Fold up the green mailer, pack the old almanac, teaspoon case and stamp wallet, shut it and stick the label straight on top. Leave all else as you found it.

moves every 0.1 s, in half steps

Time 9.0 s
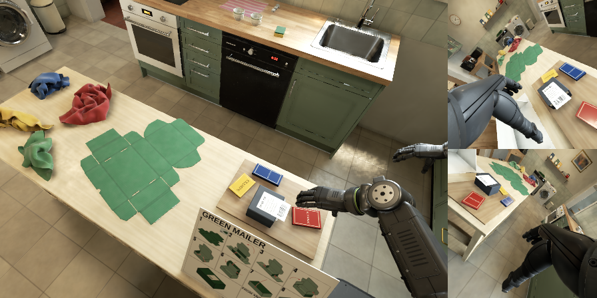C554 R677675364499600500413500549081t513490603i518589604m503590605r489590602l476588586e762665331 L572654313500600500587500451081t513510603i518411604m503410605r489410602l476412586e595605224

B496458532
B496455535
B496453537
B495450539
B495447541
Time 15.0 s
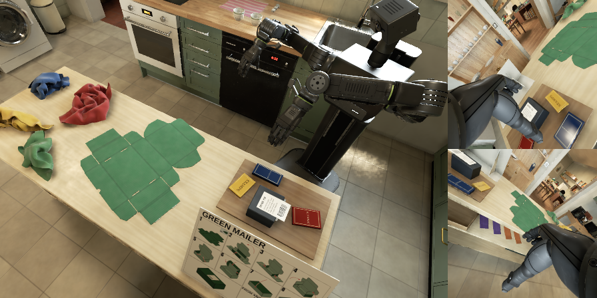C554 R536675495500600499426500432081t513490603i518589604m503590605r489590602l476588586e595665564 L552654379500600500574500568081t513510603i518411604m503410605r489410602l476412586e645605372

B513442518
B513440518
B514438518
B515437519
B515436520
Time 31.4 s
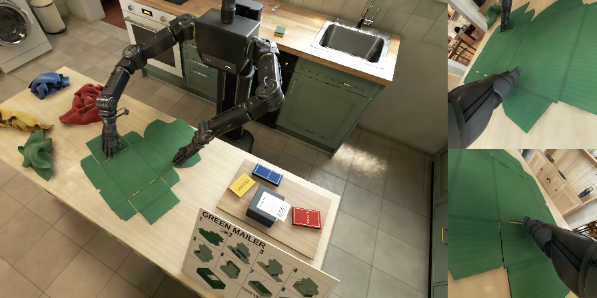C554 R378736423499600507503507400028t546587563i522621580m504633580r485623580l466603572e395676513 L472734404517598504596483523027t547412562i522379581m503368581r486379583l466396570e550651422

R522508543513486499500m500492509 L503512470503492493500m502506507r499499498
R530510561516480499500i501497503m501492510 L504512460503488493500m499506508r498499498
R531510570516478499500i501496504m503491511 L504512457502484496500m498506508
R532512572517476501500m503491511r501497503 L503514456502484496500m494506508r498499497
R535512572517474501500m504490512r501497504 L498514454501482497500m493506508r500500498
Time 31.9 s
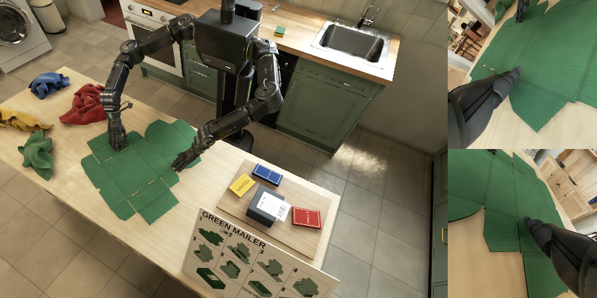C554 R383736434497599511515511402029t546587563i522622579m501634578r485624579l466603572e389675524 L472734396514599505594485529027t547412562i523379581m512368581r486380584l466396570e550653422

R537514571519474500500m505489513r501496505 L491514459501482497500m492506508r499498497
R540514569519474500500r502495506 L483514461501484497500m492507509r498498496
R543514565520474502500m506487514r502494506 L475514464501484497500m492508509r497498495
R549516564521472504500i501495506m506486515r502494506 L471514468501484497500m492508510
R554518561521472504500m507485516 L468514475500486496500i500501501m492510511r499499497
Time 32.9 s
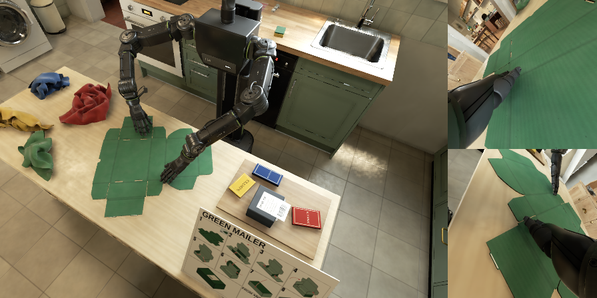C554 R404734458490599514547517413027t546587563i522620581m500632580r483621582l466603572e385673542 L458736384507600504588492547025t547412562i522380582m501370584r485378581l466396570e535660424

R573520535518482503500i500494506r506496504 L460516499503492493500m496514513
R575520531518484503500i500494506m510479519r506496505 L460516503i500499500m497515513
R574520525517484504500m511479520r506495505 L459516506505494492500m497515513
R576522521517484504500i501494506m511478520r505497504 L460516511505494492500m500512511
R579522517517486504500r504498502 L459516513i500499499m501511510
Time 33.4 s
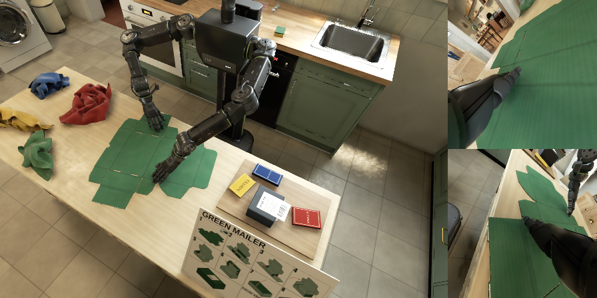C554 R419734462489599513554517418025t546587563i522618583m498631583r486619585l466603572e385674543 L448736384505600503586494551024t547412562i523379581m496373586r486378582l466396570e526663427

R575520515517486504500i501496505m512477519r503499501 L462516514506496491500m502510510
R552520512i502497504m514477519r502497502 L474516511m503510510
R528522511518490506500i502498502m515477519r501499501 Lm504509510
Ri502497503m516477518r501500500 Lm505509510
Ri502498502r500502499 Lm504510511
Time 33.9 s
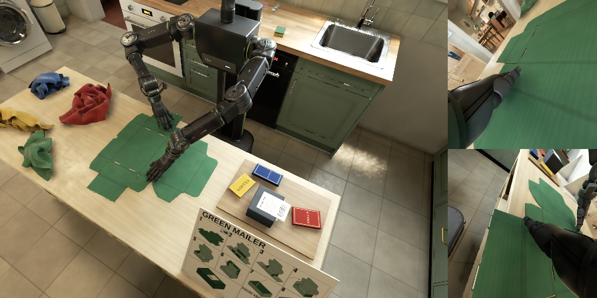C554 R428734463489599512556517419024t546587563i521618585m497629585r488619585l466603572e386675541 L442736386504600502585495553025t547412562i523378580m498372586r486378582l466396570e521664429

Rm517477518 Lm505511511
R503520505i503498502m518477518r499500499 L506514501m505510511
R497504499i503499501m519477518r499502497 L509504499m506510510
R490488492m519476518r498502497 L511490495m506509510
R490472492i501500500m519476517r498502498 L511476495m507509509
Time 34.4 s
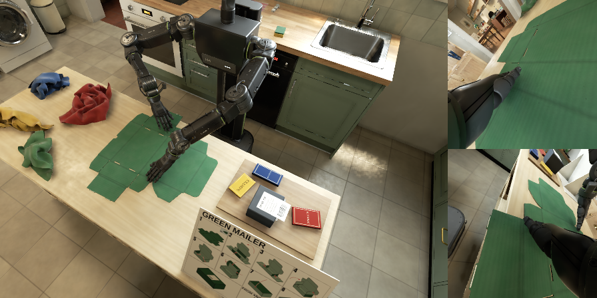C554 R428732463488598514557518420022t546587563i524617586m507626589r487622582l466603572e386675540 L443735385505600503585494553025t547412562i523378580m502372587r486378582l466396570e522663429

R494464494i499503496m513479514 L511462503m506509509
R488458488510502505500i498504496m505480512 L532450522504510491500m503507506
R479460473507510503500i498503497m501495503 L557446543504518491500m500500499e565440472
R467468454504516502500i498501499m492513492e501496476 L584456561505528490500m497493492e587438470
R460480442501520502500i499500500m488522485e505492459 L601472572507532489500m496491491
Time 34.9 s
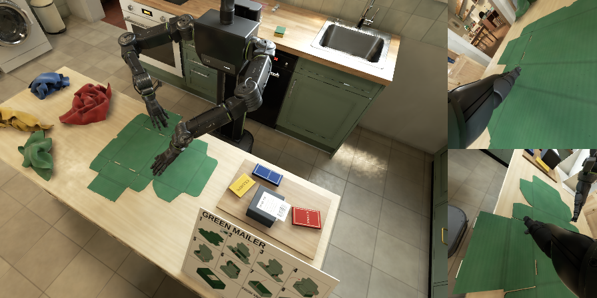C554 R423724458488597520554523419015t546587563i524621581m516608602r485622582l466603572e386672535 L451726390511599504589488545022t547412562i523378580m507378592r486378582l466396570e532653424

R452490433500524500500m489519486 L608484577506536487500
R448498431498526501500m493512490 L609490578506536487500
R448502431496528500500m496506495 L609492581507536489500
R450506430494528501500 L610494583505536490500e597478501
R450510430493528500500 L609500586505534492500e593484506
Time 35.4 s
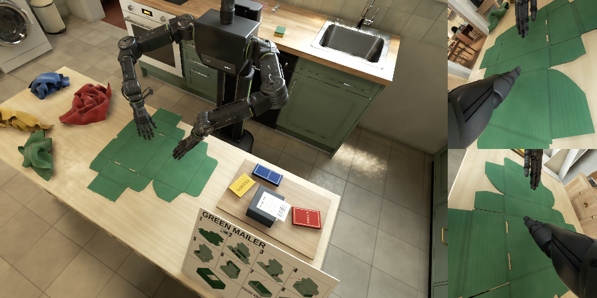C554 R412724442492597521537523410025t546587562i523621581m504629586r485622582l466603572e388672525 L475723408520598503596479519025t547412562i523378580m504372586r486378582l466396570e556645422

R452512429490528499500m500501498 L608502584503534493500e589488511
R452514429490530499500 L608506584504534495500e592496516
R455514434488528500500 L601506581502532496500
R468510456491520501500m500501498 L571504558502522496500
Rm500501499 L536502532
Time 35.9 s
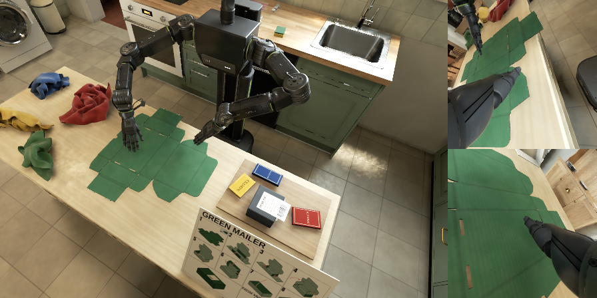C554 R403726427498599517518517403025t546587563i523621581m504628588r485622582l466603572e392674516 L497724425523597498597477495025t547412562i523378580m504372586r486378582l466396570e576644426

Rm500502497
hold
hold
hold
Rm500502497
R500510500 L498510501
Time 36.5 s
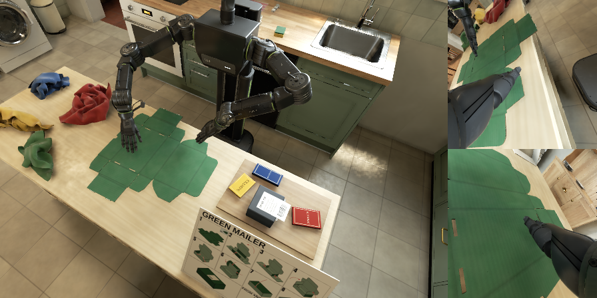C554 R402727426498599516516516403024t546587563i523621581m504627588r485622582l466603572e392674516 L498725426524597498597476494025t547412562i523378580m504372586r486378582l466396570e577644426

R501528497 L496530500
R500540496m500502497 L494542499
R501538497 L497540499
R500530500 L498530501e495524496
R502524503 L502524503e499528498
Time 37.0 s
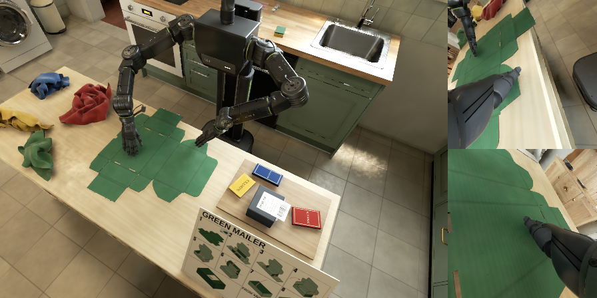C554 R402733425498599515516515402025t546587563i523621581m504628587r485622582l466603572e394677515 L497731426524597498597476494026t547412562i523378580m504371585r486378582l466396570e574648425

R500524504 L502520503e502524499
Rm500501499 L500518500
Lm502502503
hold
Ri500499501m502498502 Lm502504505r499500500
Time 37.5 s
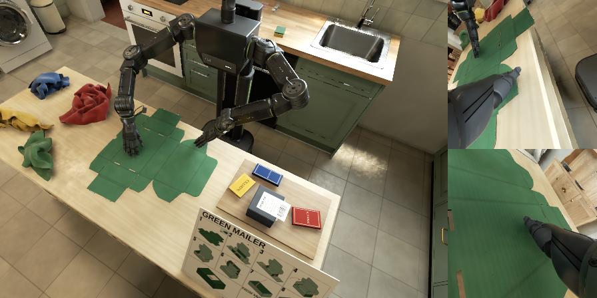C554 R402735425498599513516513402028t546587563i523622580m503633580r485623581l466603572e394678515 L497733426521598498598479494028t547412562i523378580m503367580r486378582l466396570e576651425

Ri500499501m501497503 L501508502m501505507
R500508512507496500500m502496504 L504508488m501506507
R503510528510492501500m502496504 L510510466500496493500m501507508
R505510546512486500500i500499500m502495505 L516510446500494493500m500508509
R508512556513484502500i500499501m502495505 L523510434500490493500i500501501m495507509
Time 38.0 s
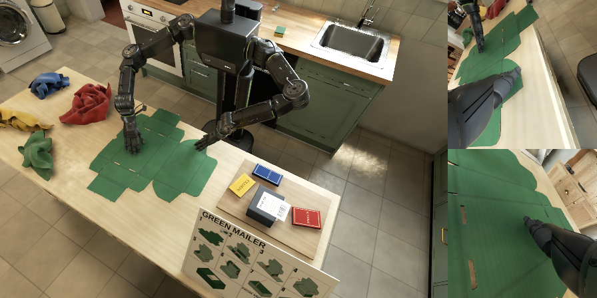C554 R402735430497599514521514403028t546587563i523622580m502634579r485624580l466603572e393678518 L498734420521598499598479495028t547412562i523378580m510366579r486377580l466396570e577651426

R510512558513482502500i500498502m503495505r501498502 L525510430500490493500m493508510r499502502
R512512558515482502500m503495505 L524510429500488493500i499501501r499502503
R516512556515480502500m504494506r501497504 L517510428500486493500m492509511r499503503
R520514556515480502500r501496504 L509512427501482490500i499501501m492511513
R522514555515480502500m505493507r501495505 L499512426501478490500i499502502m491512513
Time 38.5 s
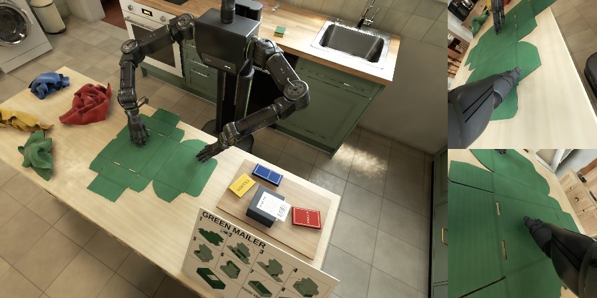C554 R405735441493598516533517407029t546587563i521623578m502635576r484624578l466603572e389677527 L501734405521598501598479503028t547412562i523378580m509366579r486377580l466396570e578653426

R526514554515480502500m505490511r502494506 L493514427501474490500i499502502m490512514r498503503
R531516551515480502500i502497504m505487513r503496505 L482516429500472493500i499502502m490513514
R537518548515478502500m505489513r503495506 L475518433500470496500i499502502m489513514r497503504
R540518546514478503500i502496505m505489513r504496505 L465518439501470497500i499502502m490514515
R542518542513480502500i502495506m506489514r504495506 L458518443501472497500i499502502
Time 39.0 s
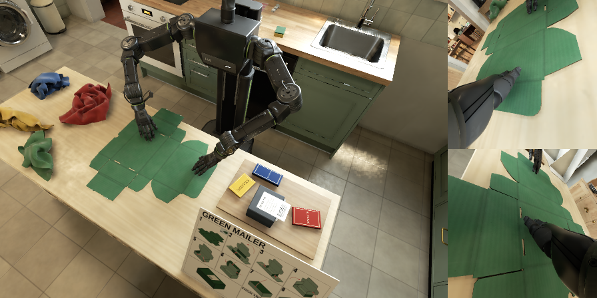C554 R411735450490598516545519413029t546587563i521623578m501634577r484624579l466603572e388677533 L495734391516599504596483521025t547412562i522381582m508369583r485379583l466396570e571656424

R546518540513482502500i503494507m507488515 L451518450501474497500i499502502m490514515
R546518537514482503500i503494507m508487516r504494507 L446518458500474496500i500499500m489515515
R549520533515484502500i503494507m508485517r504494507 L440518464500476496500i500498499m489516515r500501501
R550520532515484502500i503494507m509485516r504494507 L438518468501478494500i501498498m488515513
R543520528r504494507 L449520475503482493500r501498498
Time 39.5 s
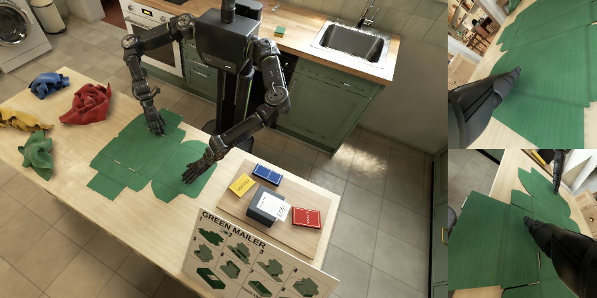C554 R420734456489598514551518416027t546587563i522621581m501633580r484622582l466603572e387677537 L484734383510599504593489536024t547412562i522380582m503373588r484381585l466396570e559659422

Ri503494506m510485516 L470520486i501498498r501498497
R513522510i504495505m510485516 Li500498498m494512510
Rm510485516r505495506 Lm495511509r501499499
Rm511484516r505495505 L503518498i500498498
Rr505494506 Lm496510509
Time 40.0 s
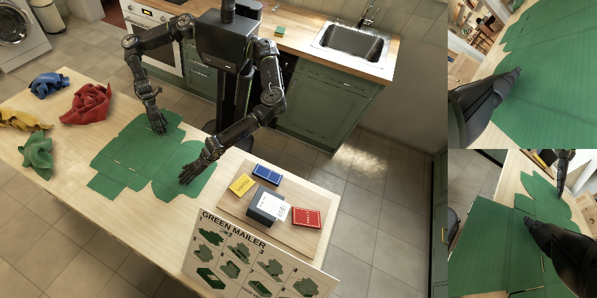C554 R423734458490599514552517416026t546587563i522620582m501632582r484621583l466603572e387677538 L479734381509600503591490540024t547412562i522379581m498374589r485378582l466396570e555660422

R504512502m512484515r505492508 L507512496m497509508
R500494496i503496503m512484515r505496503 L512504493m498509508
R498478492i502497502m513483515r505497502 L512490493m499509508
R498466497m511484514r504499500 L510474494m499509508
R493458488509500504500i498503497m507487511r501502497 L507460515504502491500m499508507
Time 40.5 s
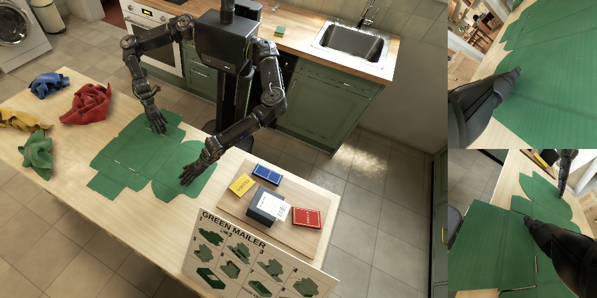C554 R422730456489598518554522418017t546587563i525616585m513618595r490615590l466603572e387676536 L481732380512599505591487540021t547412562i522379581m499379594r485378582l466396570e556658422

R480454468505510504500i497503497m500488509r497506493 L502450546504510491500m500506505
R463462440501522502500i497503498m497507495r496506493 L497452579504520491500m504494495e515456498
R451478420497532499500i499502498m491514489r496506493 L496466604504528491500m504490491e513458502
R442494406494538499500i500502499m493515487e517502436 L494480616504532491500m504490491
R440502398492540498500i500501499m493507492 L494490624504532491500
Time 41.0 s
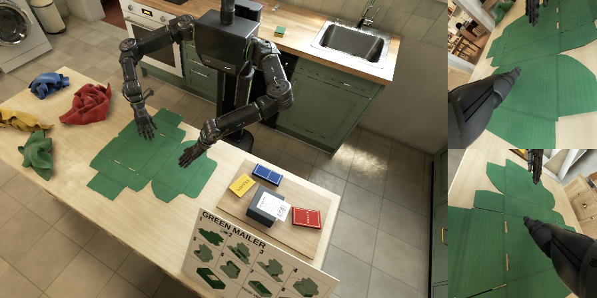C554 R414724443492598520539522410023t546587563i523620582m507626589r486619585l466603572e388675526 L480724396519598504595481525024t547412562i522379581m503373588r485378582l466396570e560649422

R439504397490540499500 L492492625504532491500
R442508397488540500500i500501499m498500500 L491496627503530493500m500500499
R443510399489538502500i500502498m499500500 L490500628504528495500
R443512399487538501500m500503496 L489504627502526496500
R443514399487536501500i500501498 L489506627502524499500
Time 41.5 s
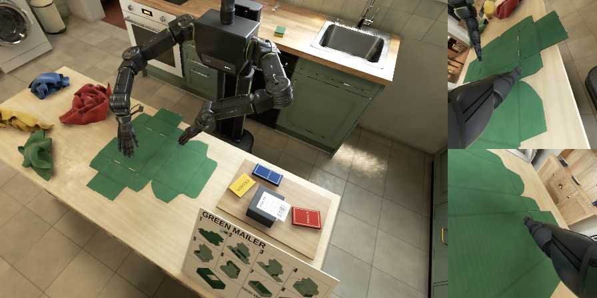C554 R400726417500599515508515401024t546587562i522621581m504626590r486619585l466603572e396676509 L477724426524597500597476502025t547412562i522379581m504372586r485378582l466396570e558646422

R442516397487536501500 L488508625502524499500
R454514418488530503500 L491506604503520501500
R475508452i500501499 L495504561
R492502484496508505500
hold
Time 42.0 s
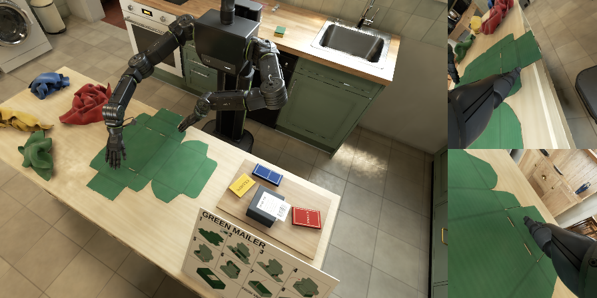C554 R393728403502600509492509401024t546587562i522620582m504626589r486619585l466603572e407675495 L475725442524597498597476491025t547412562i522379581m504371586r485378582l466396570e553647422

Ri500502498 L502500503500500500500
hold
hold
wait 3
Rm500499500 L499500503e491494501
Le491494501
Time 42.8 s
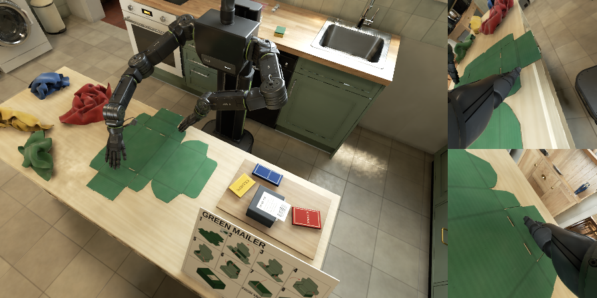C554 R393728403501600509491509401024t546587562i522621581m504626589r486620585l466603572e407675495 L475725442524597498597476491025t547412562i522379581m504371586r485378582l466396570e553646422

Rm500503496
hold
hold
R500518500 L498518501
R500536500 L497536502
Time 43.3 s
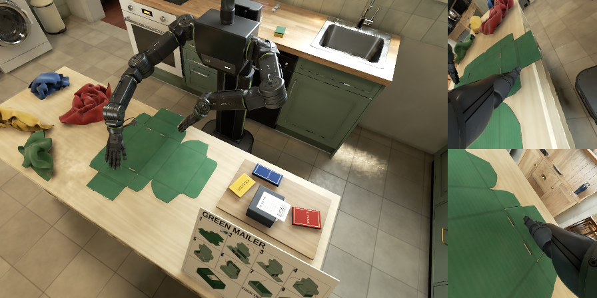C554 R393729403501600509491509401024t546587562i522621581m504626589r486620585l466603572e408675495 L475725442524597498597476491025t547412562i522379581m504371586r485378582l466396570e552646422

R500540500 L497542502
R501530502 L499534503
R501522502r500500499 L501526502
R500524504 L501522502m500500501
R500522504m500500499 L502518499m501501502
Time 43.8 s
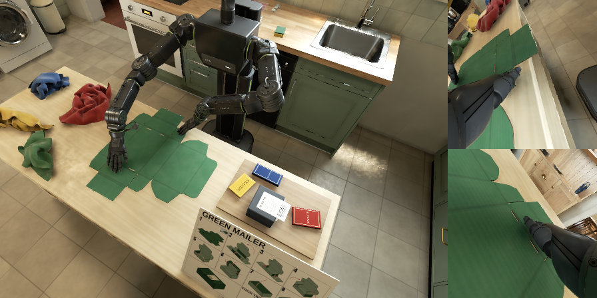C554 R392735402501600507491507401026t546587562i522621581m504630585r486619585l466603572e411677493 L474732443523597498597477491026t547412562i522379581m503369582r485378582l466396570e550651422

Rr500502497 Lm501502503
Rm500497503 Lm501503504
Rm500496503r500502497 Lm501504505
Rm500496503 Lm500505506
R500512507m500496503r500502497 L502508499r499500500
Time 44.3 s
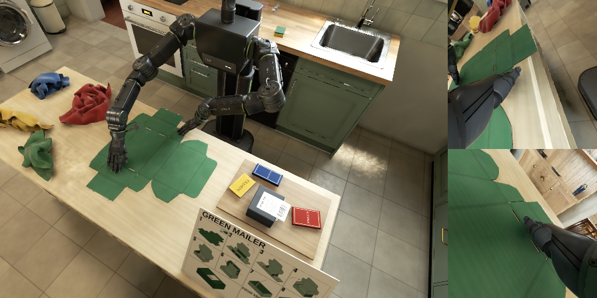C554 R392736402500600505491505401026t546587562i522621581m504631584r485621584l466603572e411678493 L474733442521598498597479491027t547412562i522379581m504367581r486378582l466396570e551652422

R495514526508494498500m500496503r500502497 L518510491m500506507
R489514547508490498500m500495503r499502496 L537512480m500507508
R483514564511488498500m500496502r499502496 L550510471i500501501m499507509
R483510572511488498500i500499501m500496502r499500498 L556510468i500501501m498509511r499502501
R484510573512486497500m500494505r499500497 L556510465
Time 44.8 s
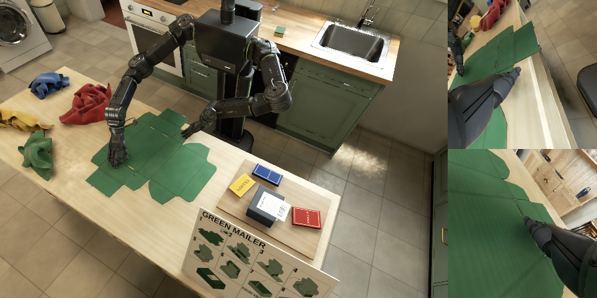C554 R390737410500600506498506400028t546587562i522623579m503633579r485624579l466603572e403681503 L481734438520598498597480491028t547412562i523379581m506366578r485377580l466396570e559652422

R486512572513486499500m501495506r499500497 L554512462499496491500m497511512r500502502
R487514571513486499500m501495507r499501496 L551514457i500501501m496511513r500502501
R490514572513486499500i501497503m501494509r500500498 L547514455501494490500i499500500m495512514
R490514572513484499500m501492511r500499501 L545514451501494490500i499501501m495513515r500501501
R493514572516484499500i501496504r501498504 L543514448i499501499m494514516r500499499
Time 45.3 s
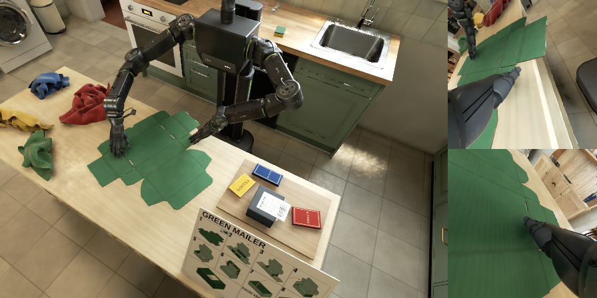C554 R387737425499600508509508401030t546587562i522624577m503635576r484624576l466603572e395682517 L491734430519598498598480492028t547412562i523379581m506366579r485378579l466396570e570652424

R496516573516482499500i501496504m502489513r501498505 L541514444500492488500i498502500m494515516r501502504
R499518571517482501500i500495505m502488514 L536514445500492488500i499501499m494515516
R502518572519480500500i500495505m503488515 L532514441500490488500i499501499m493516517
R503518573520480502500i500495504m503487516 L528514438500490488500i499500498m492518518r500504505
R508518575520478502500m503486517r501497505 L524514436500488488500i499501501m492519519
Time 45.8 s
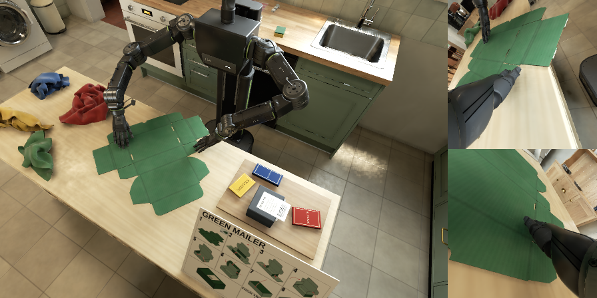C554 R386736439496599511522512403030t546587562i523624577m502636576r485625577l466603572e390681529 L498734418519598499598481496027t547412562i522379579m508366579r485377580l466396570e577652426

R511518571520478502500i501496503 L519516439500488488500m491520520
R508518551520484502500i501495504m504484519r500495507 L513516457i500499500m491520520r500504505
R504520530i502495505m504482521r501494508 Li500500502m488521520
Ri502494506m505481522r501493509 L507516489m487522521r500505505
Ri502494506m505480522 Lm487523521r500505505
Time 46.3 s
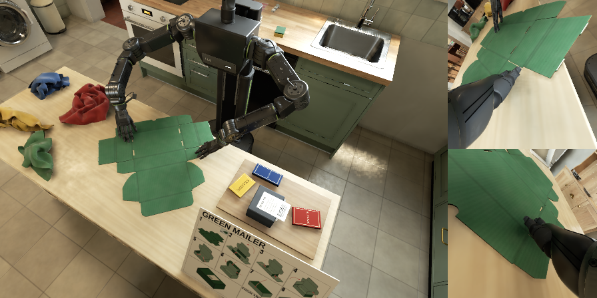C554 R387736448494599513530514406029t546587562i522622577m502636576r485626577l466603572e388680535 L499734410518598499598482499027t547412562i522379580m509368581r485378582l466396570e577653426

Ri502494507m505480522r501493509 Lm486524521
R501522513i502495507m505479522r501493509 L505516492502492485500i501501501m486525521r500503503
R505514527518492503500i502495507m506478523r501492509 L494512478502488485500m485526522r500503503
R507510542520486502500i502494507m506477524 L480512463503482486500m487527522
R510514555521482504500i501494507m505475523r500492508 L471514452503478486500m487527521
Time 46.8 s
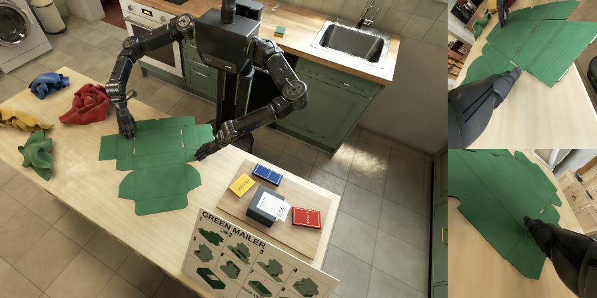C554 R388734451493599514534516407026t546587562i523619582m502633581r485621582l466603572e388679538 L497733407518598500598482503024t547412562i523380582m507372586r485381585l466396570e576653425

R513520560521480504500i501495506m506475522 L468518447503476486500m486526519r500500499
R517524562518478503500m506474522r500494505 L467522445502474487500i500499499r500497497
R519526561518478503500i500496505m508475521r501495504 L465522447502474487500m485523516
R525526560518478503500i500497504m508474521r502495504 L461522451501474490500m486522515
R528524558518478503500i500498503m509474521 L458522455501474490500m485521514
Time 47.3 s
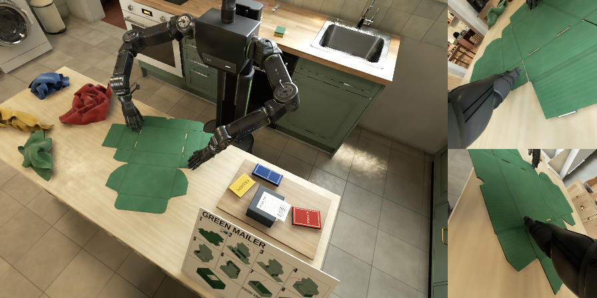C554 R392734463490599513546517413025t546587563i523619583m500631583r484618585l466603572e386676548 L488733397515599503597485519023t547412562i523379581m504376590r485378582l466396570e567655423

R535524556518480503500i499497503m509473521 L456522459502476492500m487521513
R539524551518482503500i499495505m510473521r503497503 L453522461504476491500m487520513
R542524549518484503500m510473521r503498503 L450522465504478491500m489518512
R544524546518484503500i500498502m511473521r503499502 L454522472504480491500m489514509
R546524544518486503500i500498502m511472521 L483520487503490489500m490515510
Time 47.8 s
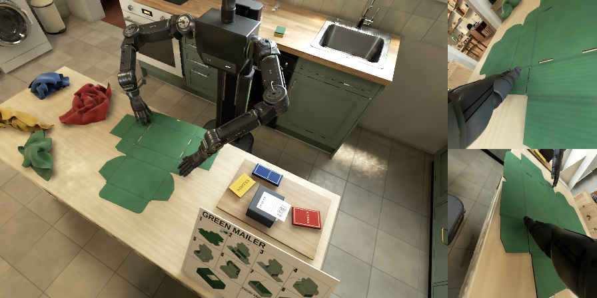C554 R401734472488599512554517418024t546587562i522619584m499630584r485618586l466603572e385673556 L478733390511599504594488532021t547412562i523379581m500379593r485378582l466396570e557658422

R548524543519486505500r503500501 L517518504505500485500m491514509
R551522544519484505500i500498501m512472521r503501500 L544516515506508482500m491513508
R552522546519484505500m512472521r502501499 L557514521506510482500m495513509
R553520547518484506500i501500500r501499501 L564512524507512484500m497513510
R550520547518486506500i501501500m513472521r501500500 L561512523505512485500m499512511
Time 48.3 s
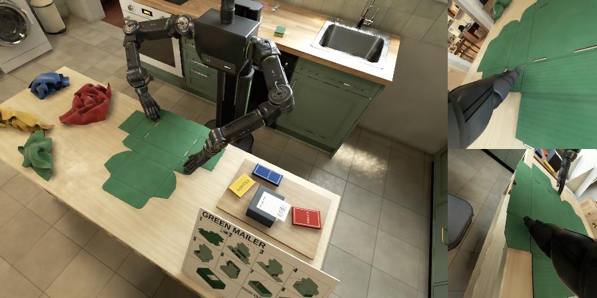C554 R410734479488599512559517421024t546587562i522618583m499630584r486620584l466603572e386671562 L485733393516599503596484525024t547412562i523379581m494372586r484378582l466396570e563656422

R536520536518488506500i501501499m514472521 L545512517506510487500m500513512
Rm514472521 Lm502513512
Rr499500499 L512512504m503513513
Ri500501498m515472521r499501499 Lm504515514
R503520512 Lm505515515
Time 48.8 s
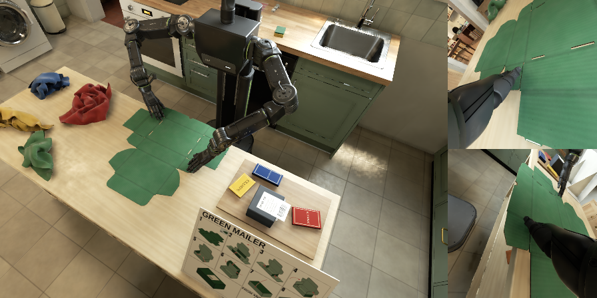C554 R414734482488599512561517423025t546587562i523619584m501630584r487621583l466603572e386670563 L490733395518598503596482520026t547412562i523379581m495370583r485378582l466396570e567656423

R503518512i500501497m515471520r499501498 L506510501m506516515
R501502506i500501497m516471520r499501498 L503498493m506517516
R500484500i500502496 L502486487m507517516
R499470498i499499500m513472519 L501472490m506517515
R501462502m507476515r499502498 L503464493502500496500m503515513
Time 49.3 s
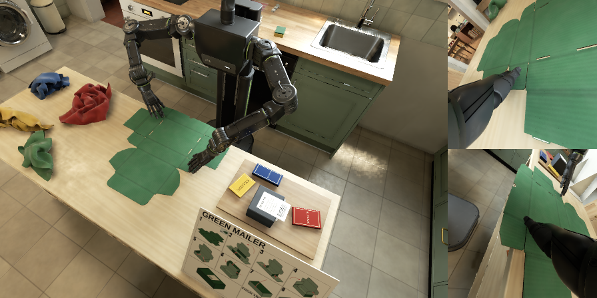C554 R414730481487598516562520425015t546587562i524617586m515612599r486620584l466603572e385670562 L490730393520598504596480520020t547412562i523379581m503381595r485378582l466396570e566655423

R516462507512494509500i499503497m503483509 L507468489500502507500m502510508
R536466509511490510500m501495503r500502497 L510480478498504520500m501498500
R555474509512488512500m493517491 L515504467497506533500m500490493
R566484511512486512500m491522487r500502498 L517526459494506539500m500489491
R573492512513484510500i499497503m491519487r500501499e498516447 L519540455493506542500m500492492
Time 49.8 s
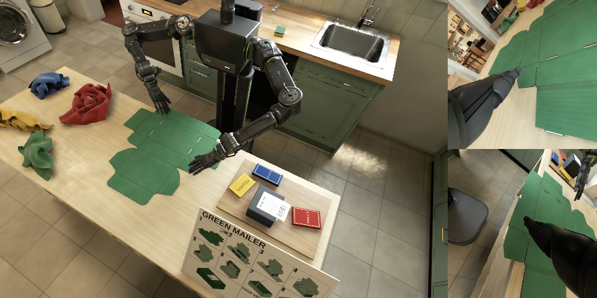C554 R423723484478595522566531432020t546587563i523620582m509619595r485621583l466603572e385671557 L491730386500600501599500517022t547412562i523379581m504377592r485378582l466396570e573659425

R576498512513484510500i499500500m493510492r500502498e496506437 L518544454491508543500
R578500513512484512500i500500499m495507493r500502498e497500427 L518546454492508545500m500495495
R576500512512484512500i500503496m497505494e500498423 L519544458493506542500
R553500510i500500499m499503496e501498445 L515532472494504529500
Ri500499500 L509516488
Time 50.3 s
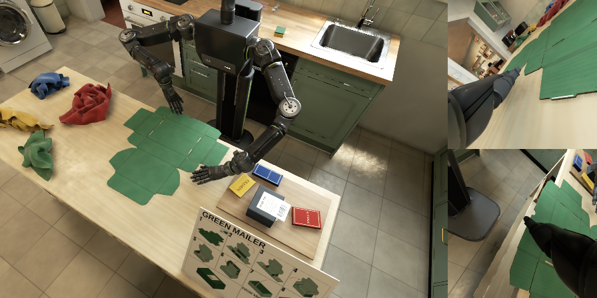C554 R437723486467591527570542442023t546587562i522617585m504628586r485622581l466603572e385671542 L494738377472596497595528511025t547412562i523379581m504371586r485378582l466396570e576677429

L502504499499500506500
R499500503500500500500i500504495
R499500503
hold
hold
